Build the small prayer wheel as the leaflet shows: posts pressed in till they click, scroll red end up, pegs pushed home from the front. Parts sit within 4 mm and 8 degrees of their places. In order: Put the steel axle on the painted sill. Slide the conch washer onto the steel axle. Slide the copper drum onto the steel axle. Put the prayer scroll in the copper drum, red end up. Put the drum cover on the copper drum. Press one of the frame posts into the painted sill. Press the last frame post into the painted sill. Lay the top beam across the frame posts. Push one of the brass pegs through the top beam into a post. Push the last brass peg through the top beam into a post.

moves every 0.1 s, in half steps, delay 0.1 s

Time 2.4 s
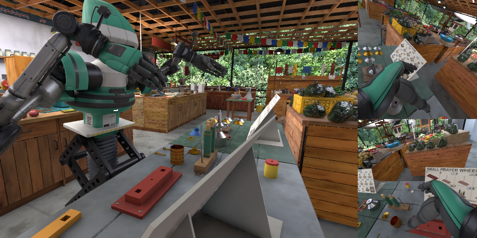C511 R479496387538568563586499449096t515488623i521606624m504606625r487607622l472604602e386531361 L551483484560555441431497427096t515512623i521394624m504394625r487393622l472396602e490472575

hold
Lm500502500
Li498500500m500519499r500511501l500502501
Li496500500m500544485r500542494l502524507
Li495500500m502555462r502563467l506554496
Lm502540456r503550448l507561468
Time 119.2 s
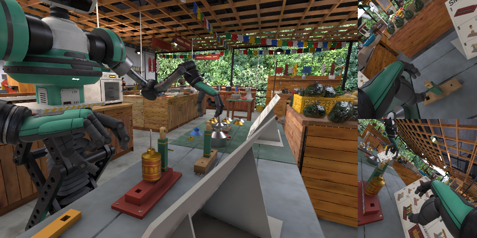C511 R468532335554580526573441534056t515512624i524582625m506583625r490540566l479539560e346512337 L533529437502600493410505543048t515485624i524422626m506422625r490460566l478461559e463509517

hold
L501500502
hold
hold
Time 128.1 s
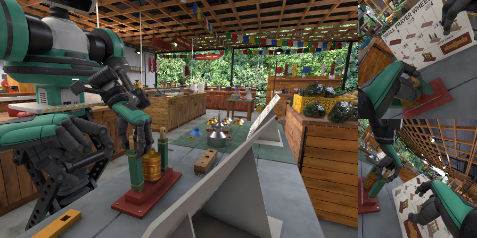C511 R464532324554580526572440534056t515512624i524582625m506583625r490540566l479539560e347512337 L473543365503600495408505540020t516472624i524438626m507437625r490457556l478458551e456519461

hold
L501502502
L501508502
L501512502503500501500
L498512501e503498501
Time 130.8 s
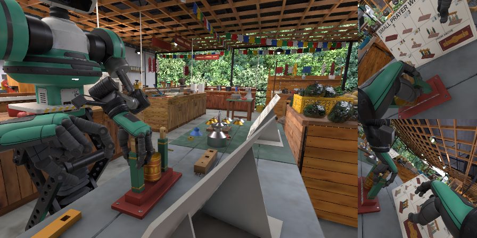C511 R464532324554580526572440534056t515512624i524582625m506583625r490540566l479539560e347512337 L473551366504600496408505539016t514469624i524439626m507438625r490457556l478458551e455520462

L498494501t505472489i497517494m499514494
hold
hold
hold
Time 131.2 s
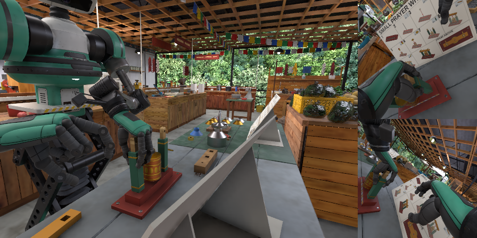C511 R464532324554580526572440534056t515512624i524582625m506583625r490540566l479539560e347512337 L473550366503600495408505539018t515471624i524438626m507437625r490457556l478458551e455520462

hold
L499496498t505469488i497518493
L499490498
L500486500
L500486500
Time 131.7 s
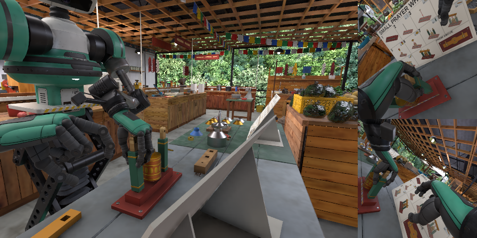C511 R464532324554580526572440534056t515512624i524582625m506583625r490540566l479539560e347512337 L473549366503600495408505540020t515472624i524438626m507437625r490457556l478458551e455520462

L500488500
L499486498
L499486498
L499486498
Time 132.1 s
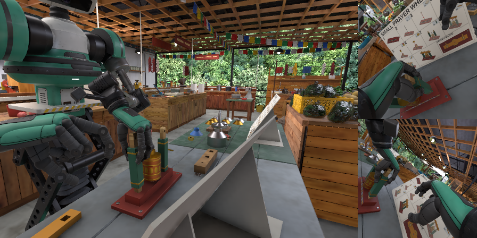C511 R464532324554580526572440534056t515512624i524582625m506583625r490540566l479539560e347512337 L473547365503600495408505539020t515472624i524437626m507437625r490457556l478458551e455520461

L500488500
L500496500
L500506500
L500512500
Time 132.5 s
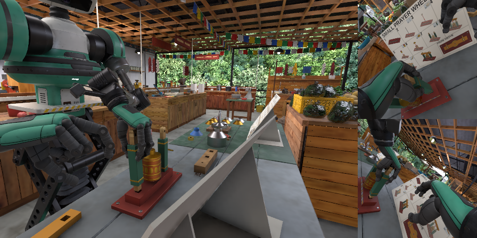C511 R464532324554580526572440534056t515512624i524582625m506583625r490540566l479539560e347512337 L473545365503600495408505539020t516472624i524437626m507437625r490457556l478458551e455519461

L500512500
L499514503
L499518503
L499524503
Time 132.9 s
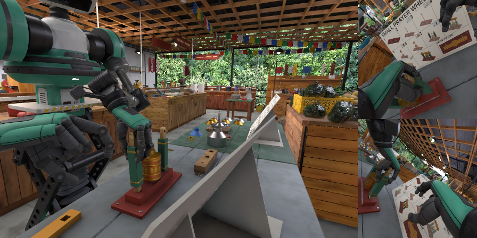C511 R464532325554580526572440534056t515512624i524582625m506583625r490540566l479539560e347512337 L473546365503600494408505539020t516472624i524438626m507437625r490457556l478458551e455519461

L501528502
L501532502503500501500t503468487m499513494
L500536504
L500540504
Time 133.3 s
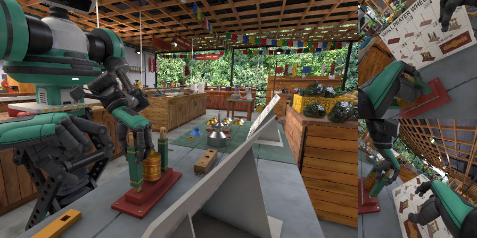C511 R464532325554580526572440535056t515512624i524582625m506583625r490540566l479539560e347512337 L472547365504600494408506540020t516472624i524438626m507437624r490457556l478458551e455520461

L502528503
hold
L500516504
L502516503
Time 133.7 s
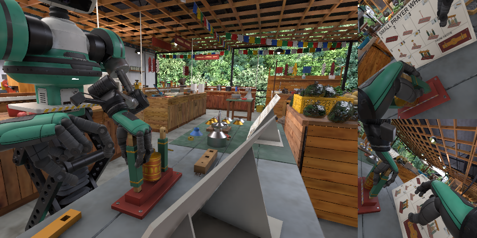C511 R464532325554580526572440534056t515512624i524582625m506583625r490540566l479539560e347512337 L472550365503600494408505540019t515472624i523439626m507438624r490457556l478458551e454520462

hold
hold
hold
hold
L502512503
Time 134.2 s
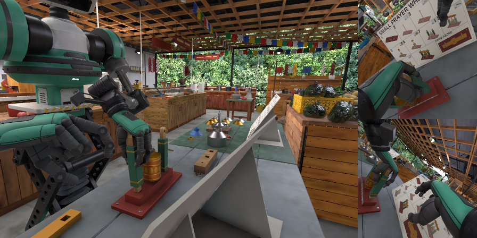C511 R464532325554580526572440534056t515512624i524582625m506583625r490540566l479539560e347512337 L472550365503600494408505540017t515471624i523440625m507439624r490457556l478458551e454520462

L503508501e507496500
L503504501
L503500501
L501496502502500499500t505469488i498515495
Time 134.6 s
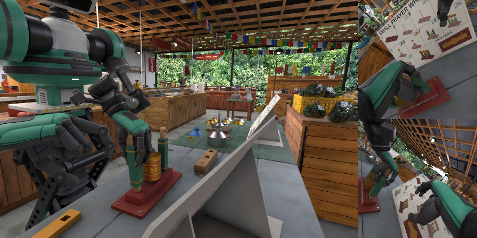C511 R464532324554580526572440534056t515512624i524582625m506583625r490540566l479539560e347512337 L472549365503600495408505540018t514472624i523440625m507439624r490457556l478458551e455520462

L501494502
L501494502502500499500
hold
L500498500
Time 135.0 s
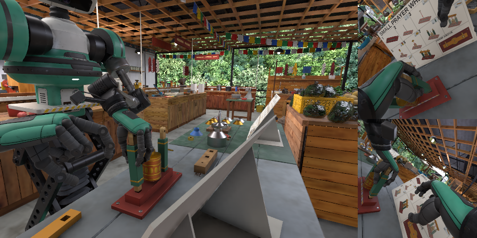C511 R464532324554580526572440534056t515512624i524582625m506583625r490540566l479539560e347512337 L473549365504600496408505540020t515472624i524438626m507438624r490457556l478458551e455519461

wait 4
L503500501502500503500
L504502500503500505500
L504504500
L503506501501500502500
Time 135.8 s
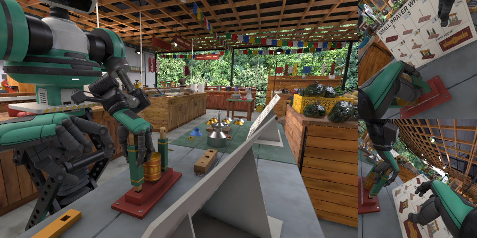C511 R464532324554580526572440534056t515512624i524582625m506583625r490540566l479539560e347512337 L473549365502600497408503540020t515473624i524438626m507438624r490457556l478458551e456519461

L501508502
L501508502
L500510500t505468487i497517493
L500510500
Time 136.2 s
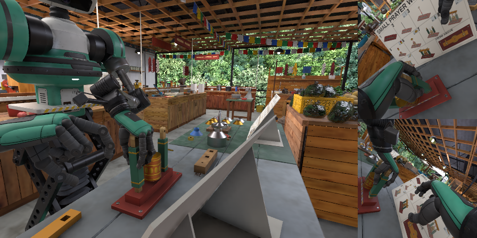C511 R464532324554580526572440534056t515512624i524582625m506583625r490540566l479539560e347512337 L473550365501600498408502540020t515473624i524438626m507438624r490457556l478458551e455519461

L500510500
L500508500
hold
hold
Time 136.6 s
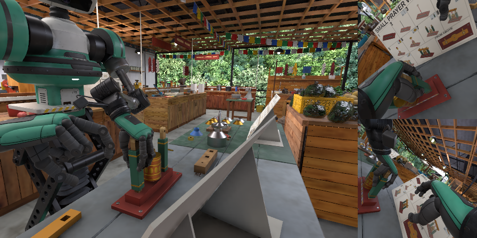C511 R464532324554580526572440534056t515512624i524582625m506583625r490540566l479539560e347512337 L473552365501600498408502540020t516473624i524438626m507438624r490457556l478458551e455520461

hold
L500500500
L500506500
L500510500
L500512500
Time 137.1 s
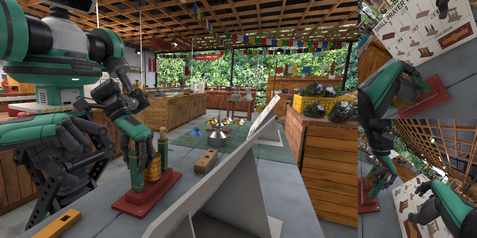C511 R464532324554580526572440534056t515512624i524582625m506583625r490540566l479539560e347512337 L473553365501600498408502540020t516473624i524438626m507438624r490457556l478458551e455520461

L500510500
L498512501
L498516501
L501518502
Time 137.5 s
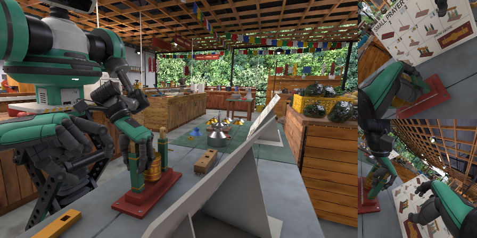C511 R464532325554580526572440535056t515512624i524582625m506583625r490540566l479539560e347512337 L473554365501600497408502540020t515473624i524438626m507438624r490457556l478458551e454520461

L501520502
L501524502
L496526500t504468488
L494528499
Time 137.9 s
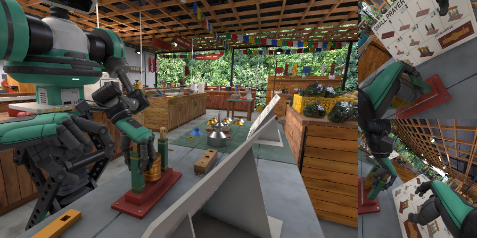C511 R464532325554580526572440535056t515512624i524582625m506583625r490540566l479539560e347512337 L474555365501600497408502540020t515473624i524438625m507438624r490457556l478458551e454520461

L494530499
L501500497500500500500
hold
hold
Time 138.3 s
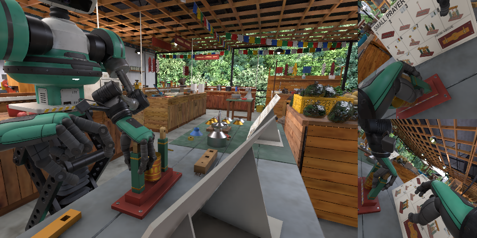C511 R464532325554580526572440534056t515512624i524582625m506583625r490540566l479539560e347512337 L474554366500600497408501539020t515473624i524438626m507438624r490457556l478458551e454520461

hold
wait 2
L500498496
L500496496
hold
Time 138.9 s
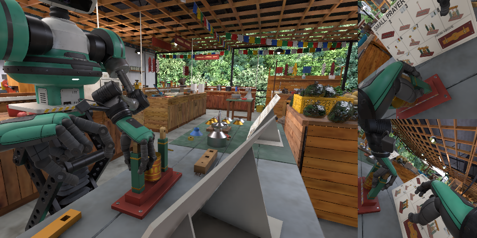C511 R464532324554580526572440534056t515512624i524582625m506583625r490540566l479539560e347512337 L474554365501600498408501539020t514473624i524439625m507438624r490457556l478458551e454520461

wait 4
L500500500500500500500
hold
hold
hold
L500500500500500500500
hold
hold
hold
Lt502476492i498511496m499509496
Lt501493498i500503499m500503499
Lt500501500i500499500m500499500
Lt500501500i500499500m500499500
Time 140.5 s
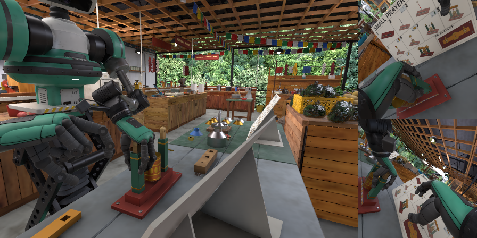C511 R464532324554580526572440534056t515512624i524582625m506583625r490540566l479539560e347512337 L474554366500600498408501539021t515474624i524438626m506437625r490457556l478458551e454520461

Lt500501500i500498500m500498500
Lt500502500i500498500m500498500
Lt500505500i500493500m500494500r500501502l500501501
Lt501505500i500492500m500493500r500503503l500501504
Lt501502500r500503505l500501503
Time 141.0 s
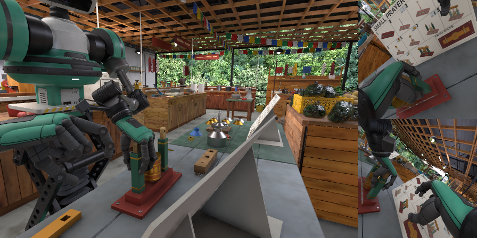C511 R464532324554580526572440534056t515512624i524582625m506583625r490540566l479539560e347512337 L474554365500600498408501539029t514478624i524434626m507434625r490457556l478459551e454520461

Lr500501506l501501505
Lt500499500r500500505
Lr500501503l500500503
Lm500499501r500500502l500500502
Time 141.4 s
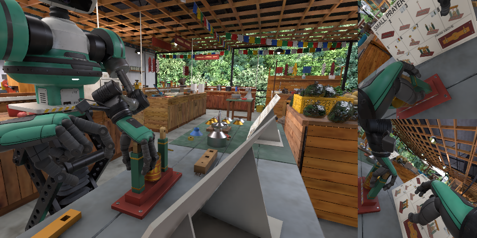C511 R464532324554580526572440534056t515512624i524582625m506583625r490540566l479539560e347512337 L474554365500600498408501539037t515480624i524428626m507428625r490460563l478460556e454520461

Lr500500502
hold
Ll501500501
L500500500499500498500e484510501
Ll500501501e460524500
L497500499499502498500e440532495
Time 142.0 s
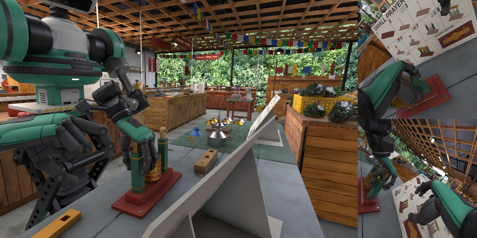C511 R464532324554580526572440534056t515512624i524582625m506583625r490540566l479539560e347512337 L474554365501600498408502539037t515479624i524428626m507427626r490460566l479460559e453521461

Le432530493
L498500501e429526488
Le441518490
hold
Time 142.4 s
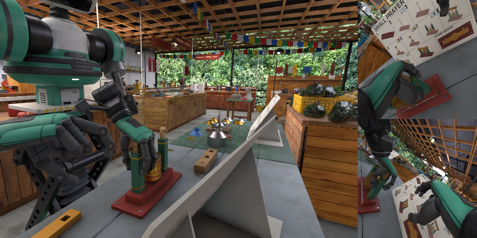C511 R464532324554580526572440534056t515512624i524582625m506583625r490540566l479539560e347512337 L474554365501600497408502540037t515479624i524428626m507427626r490460566l478461560e441526460

hold
hold
R489510502502506506500 L500470500e521490496
R476520503503514512500 L500436500e547478492
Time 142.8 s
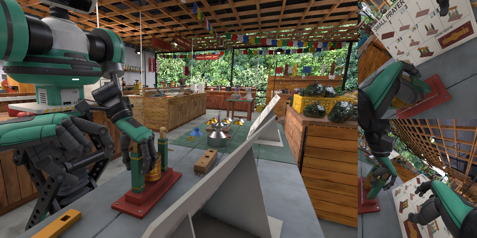C511 R464532324554580526572440534056t515512624i524582625m506583625r490540566l479539560e347512337 L474554365501600497408502540037t515479624i524428626m507427626r490460566l478461560e437528459

R469524503504518517500 L502412499500498500500e562468486
R468526501505518518500 L501412502e564464485
R468526501505518518500 L503410505498502501500e566460489
R469526503505518518500 L509412514497506499500e548470498
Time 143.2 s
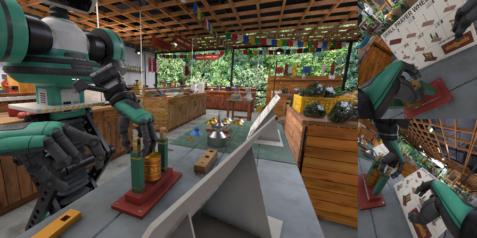C511 R459537325548584523581447525056t515512624i524582625m506583625r490540566l479539560e340509337 L474540366501600497408502539037t515479624i524428626m507427626r490460566l478461560e447522457

R469526503504518517500 L520420535494516494500e535490525
R469526503504518517500 L532432553488524489500e530506559
R469526503505518518500 L538448568484530486500
R471524502505518518500 L542462573483532485500
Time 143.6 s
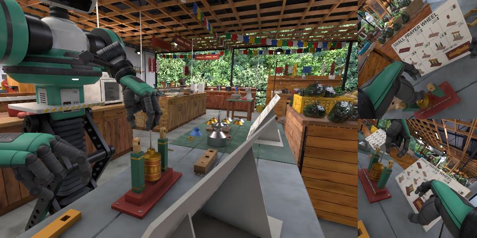C511 R452543325541589520589456513056t515512624i524582625m506583625r490540566l479539560e333504338 L478524371505600492412508547037t515479624i524428626m507427626r490460566l478461560e456519462

R471526502505518518500 L544480576483534485500
R468528501504518517500 L545496575483534485500
R468526501504518517500 L547512577483532485500
R468526501505518518500 L548522579483532485500
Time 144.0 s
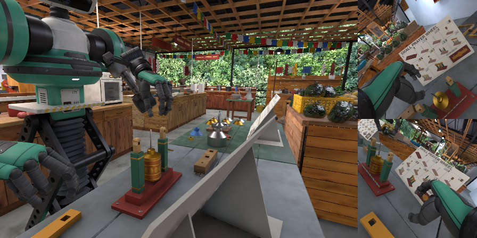C511 R446548325532593518595467499056t515512624i524582625m506583625r490540566l479539560e328499337 L487519386513597479427523564037t515479624i524428626m507427626r490460566l478461560e459522485

R469526500505518518500 L547528582483532485500
R469528503505518518500 L547528582483534485500
R468528501502518518500 L547528582483534485500
R469526500502518518500 L548526579483532485500e500408623
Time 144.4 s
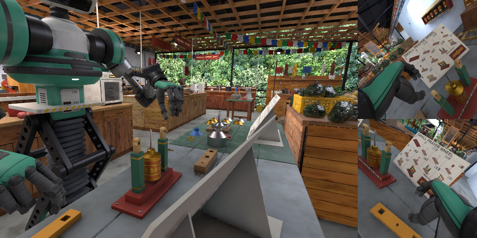C511 R439554325523596518597479487056t515512624i524582625m506583625r490540566l479539560e324496338 L496524401517592465447538575037t515479624i524428626m507427626r490460566l478461560e456517515

R474522500502516515500 L543522568485526488500e508406595
R478518500503512512500 L535518556488522489500
R481516500503510512500 L529516546489520490500
R484516501502510511500 L526514541490518492500e516426533
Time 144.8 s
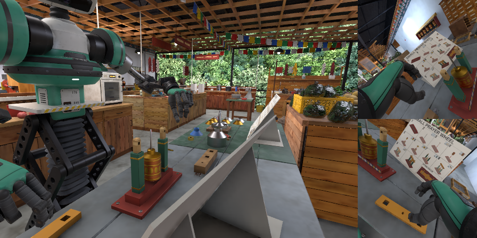C511 R433558325515597518596490475056t515512624i524582625m506583625r490540566l479539560e322497341 L504528414517587453466550580037t515479624i524428626m507427626r490460566l478461560e457499535

R486514500503508508500 L525512536492514495500
R487512501503508508500 L523510533494512494500
R487510501503506508500 L517510527494512494500e484514505
R491506501500504504500 L508506516e486516504
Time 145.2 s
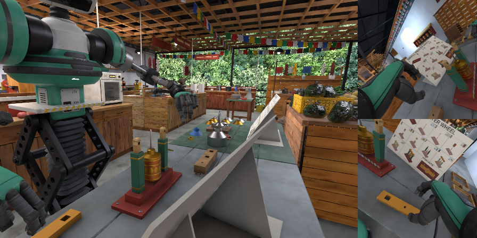C511 R430561325510598519595496469056t515512624i524582625m506583625r490540566l479539560e322497342 L509531422516583447477556580037t515479624i524428626m507427626r490460566l478461560e458489540

L502500506e494506502
L500498500
hold
hold
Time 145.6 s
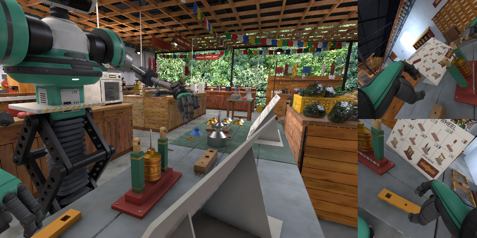C511 R429562325508598519595498468056t515512624i524582625m506583625r490540566l479539560e321497343 L510531424516582445481557580037t515479624i524428626m507427626r490460566l478461560e456491540

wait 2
Lt500503501i499495501m499504498
Lt500513502i497484502m498518487
Lt500524500i495475500m499527469
Lt500527498i493476498m500523460
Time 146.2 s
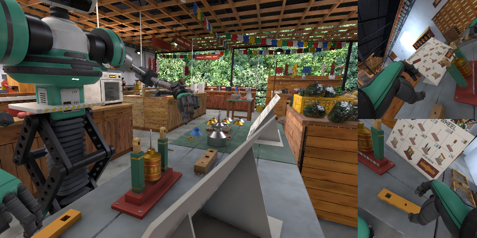C511 R429562325508598519595498468056t515512624i524582625m506583625r490540566l479539560e321497343 L510532424516582445481557580041t515484626i523421627m505434622r490460566l478461560e456491540

Lt500520497i494483496m501511467
hold
Lm501501493
Lm501499495
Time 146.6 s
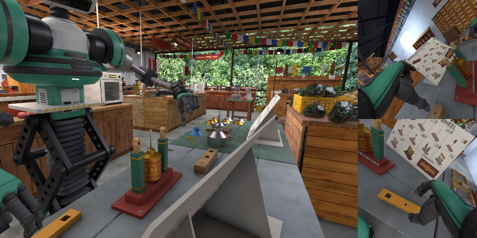C511 R429562325508598519595498468056t515512624i524582625m506583625r490540566l479539560e321497343 L510532424516582445481557580070t515511623i516396624m506457579r490460566l478461560e456491540

Lm500499497
hold
hold
R506522506500502500500 Lt500498501i500508502
R510546512 Lt500493501i500514502
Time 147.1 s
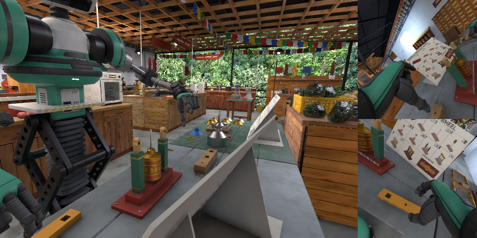C511 R429562325508598519595498468056t515512624i524582625m506583625r490540566l479539560e321497343 L510532424516582445481557580071t515512623i515395624m506456575r490460566l478461560e456491540

R510558520 Lt500488501i500516496
R507554519 Lt500487501i500512493
R506546517 Li500511486
R504534514 Li501511487
